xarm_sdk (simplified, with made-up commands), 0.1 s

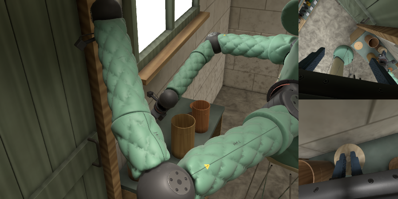R 714 28 213, 57 -1 -82, 0 -100 0, 13. L 565 459 717, 0 0 -100, 58 -81 0, 110. Camera 23 1156 1220, 43 -71 -55, -87 -49 -4
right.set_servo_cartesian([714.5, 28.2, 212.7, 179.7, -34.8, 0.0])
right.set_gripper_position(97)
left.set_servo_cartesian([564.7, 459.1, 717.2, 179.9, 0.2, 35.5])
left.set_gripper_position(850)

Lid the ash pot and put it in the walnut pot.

right.set_servo_cartesian([713.6, 27.2, 171.1, 179.8, -34.8, 0.0])
right.set_gripper_position(0)
left.set_servo_cartesian([564.7, 459.2, 717.3, 179.9, 0.2, 35.5])
